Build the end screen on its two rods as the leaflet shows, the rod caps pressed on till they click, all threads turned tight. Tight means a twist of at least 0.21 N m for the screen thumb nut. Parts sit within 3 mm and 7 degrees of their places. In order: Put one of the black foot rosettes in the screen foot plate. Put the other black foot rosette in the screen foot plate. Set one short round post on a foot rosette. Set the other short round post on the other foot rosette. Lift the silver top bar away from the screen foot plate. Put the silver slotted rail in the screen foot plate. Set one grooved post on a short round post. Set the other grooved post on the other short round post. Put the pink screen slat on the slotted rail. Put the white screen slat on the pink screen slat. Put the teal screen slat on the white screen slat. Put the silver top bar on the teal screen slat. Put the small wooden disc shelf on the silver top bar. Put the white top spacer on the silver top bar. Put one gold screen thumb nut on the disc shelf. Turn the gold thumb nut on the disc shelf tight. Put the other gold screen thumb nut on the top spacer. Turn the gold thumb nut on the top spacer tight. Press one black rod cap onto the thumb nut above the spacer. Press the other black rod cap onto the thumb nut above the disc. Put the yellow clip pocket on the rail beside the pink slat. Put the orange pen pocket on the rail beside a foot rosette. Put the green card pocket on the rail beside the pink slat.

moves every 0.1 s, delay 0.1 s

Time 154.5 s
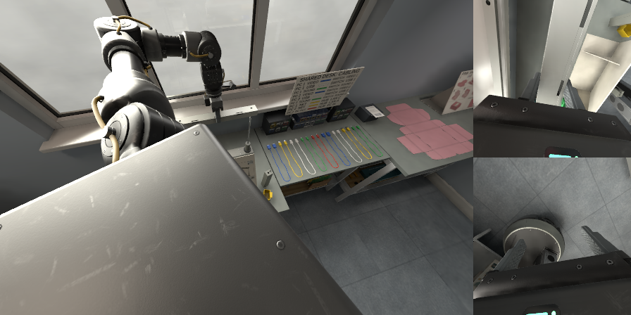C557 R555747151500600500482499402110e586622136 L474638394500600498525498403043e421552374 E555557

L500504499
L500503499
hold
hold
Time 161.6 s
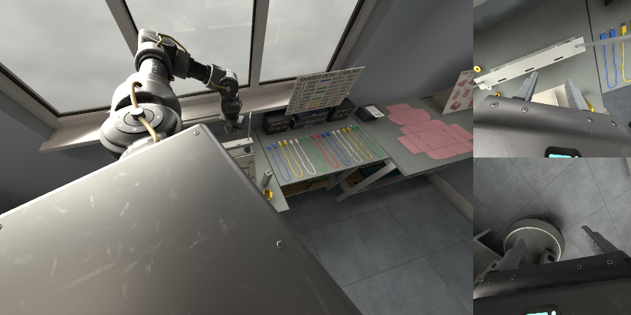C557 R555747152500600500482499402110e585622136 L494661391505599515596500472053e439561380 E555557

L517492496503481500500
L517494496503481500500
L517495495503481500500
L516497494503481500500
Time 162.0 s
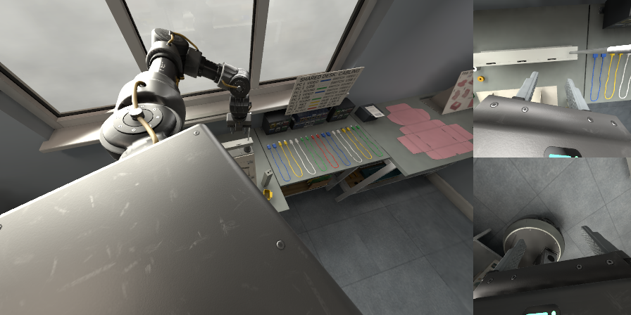C557 R555747152500600500482500402110e585622136 L501658389500598520600500500053e448562382 E555557

L516499494503480501500e535500503
L517501493502480501500e539495502
L517502493502481501500e540491501
L515504492503481501500e540492499
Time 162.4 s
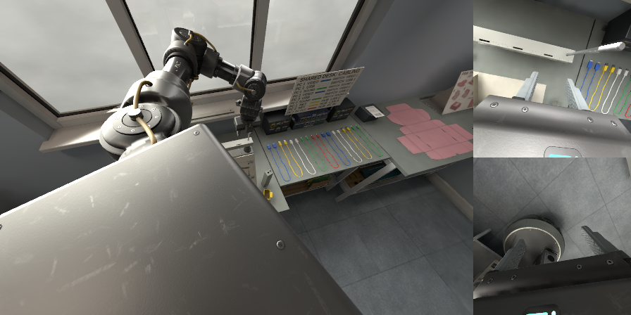C557 R555747152500600500482500402110e586622136 L509658387493597523596500528053e462561384 E555557

L514506492503480502500e540498497
L514507491503481502500e538497496
L513508491502481502500e537499494
L513508491502481502500
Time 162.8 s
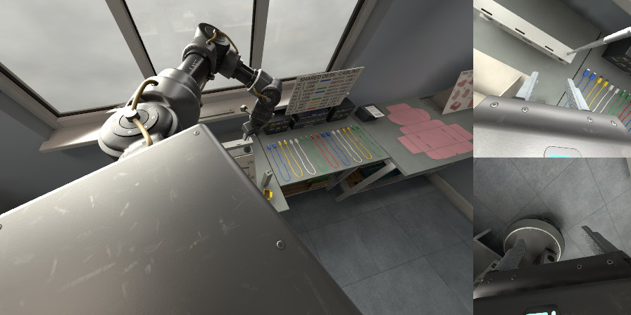C557 R555747152500600500482500402110e585622136 L515660383484596524584500554053e479559383 E555557

L513509490502480502500e531507492
L512509489502481502500e531503491
L512510489502481502500e533504489
L513509488502481502500
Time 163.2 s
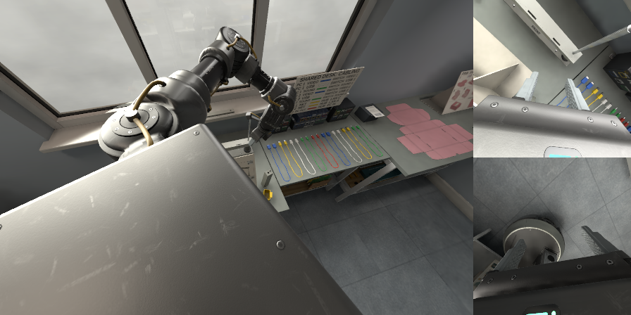C557 R555747152500600500482500402110e585622136 L520663379475594521566501575053e493561379 E555557

L512509487502481502500
L512509487501481503500e525509488
L512508487501481503500e526505487
L513506486501481503500e526503486
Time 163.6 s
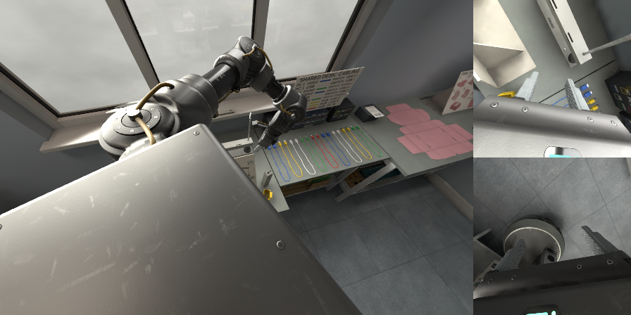C557 R555747152500600500482500402110e586622136 L526668373465593514539501592053e507565373 E555557

L513506484501481503500e525502485
L513506483501481503500e523506485
L513505482501481503500
L513504482500480503500
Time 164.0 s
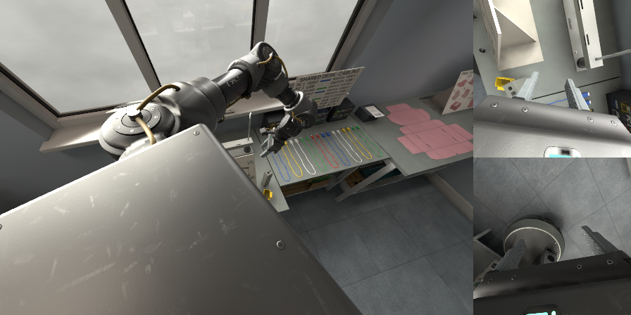C557 R555747152500600500482500402110e585622136 L531671367459591506515500599053e515567368 E555557

L514504481499480502500e517507488
L515504480499481502500e517504487
L514503480500482503500
L514503478500481503500e514508487
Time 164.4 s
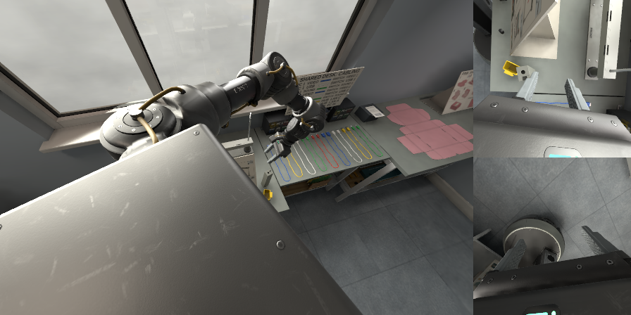C557 R555747152500600500482500402110e585622136 L537672359456589493486500599053e522570362 E555557

L514504478499481503500e512507487
L512504480499484502500e508507491
L508505484499487501500e505509495
L504506489499491501500
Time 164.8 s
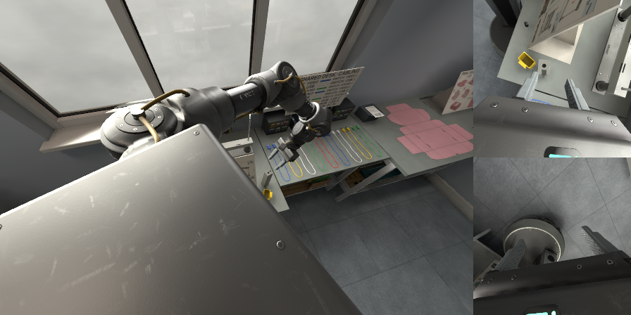C557 R555747152500600500482500402110e585622136 L542674350455587481460500592053e527573357 E555557

L501505494499495501500
hold
L500500499500499500500
hold
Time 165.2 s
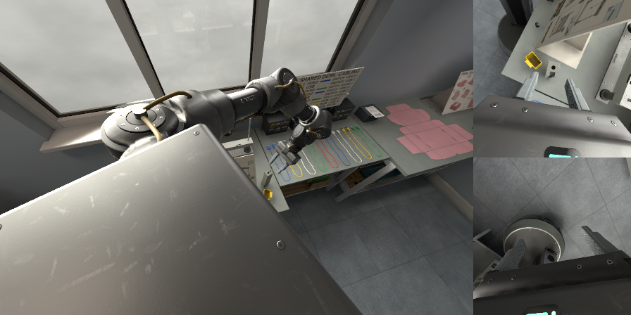C557 R555747152500600500482500402110e585622136 L543676347456586476452500588053e527576355 E555557

hold
L497504499500500500494
L494510498
L491517495
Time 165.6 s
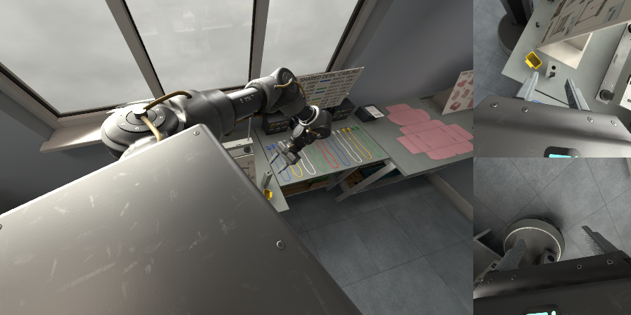C557 R555747152500600500482500402110e585622136 L543676347456586476452500588053e527576356 E555557

L489521494
L488523494
L489522494500500499500
L491517495
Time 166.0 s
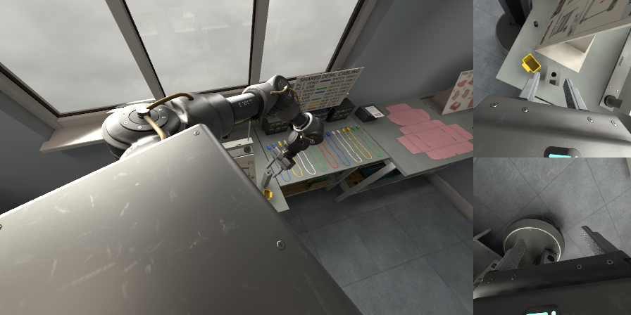C557 R555747152500600500482500402110e585622136 L539685344456586476452500588047e525582356 E555557

L494511497
L497506499
hold
hold
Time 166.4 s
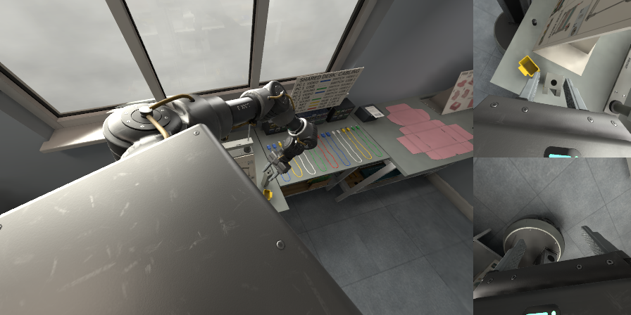C557 R555747152500600500482500402110e585622136 L536690343456587476452500588047e523586356 E555557

hold
L500500500500500500460
L500500500500500500460
L500500500500500500460
L500500500500500500461
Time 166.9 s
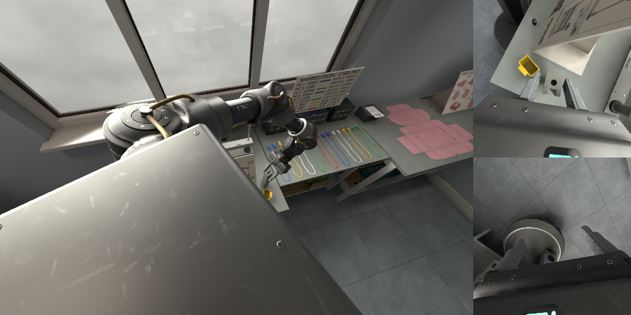C557 R555747152500600500482500402110e585622136 L536690343456587476452500588039e523586356 E555557

hold
hold
L500497500
L501492501500501500500
L501486503500505500500
